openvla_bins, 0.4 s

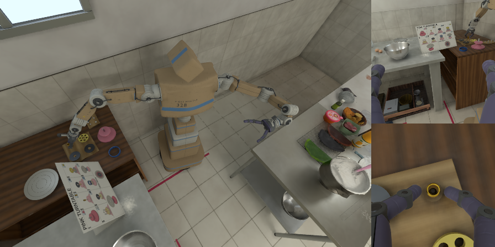R -855 153 1226, -59 58 56, -36 -81 46, 30, tips 0 -24 146, 0 23 147. L 409 45 1026, -94 29 -18, -34 -79 51, 126, tips 0 75 146, 0 -74 147. Base. Camera 1235, 7 -52 -85

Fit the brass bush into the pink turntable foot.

128 128 128 128 128 128 37 128 133 129 128 124 128 128 128 128 128 128 128 255 128 128 128 128 128 128 128 128 128
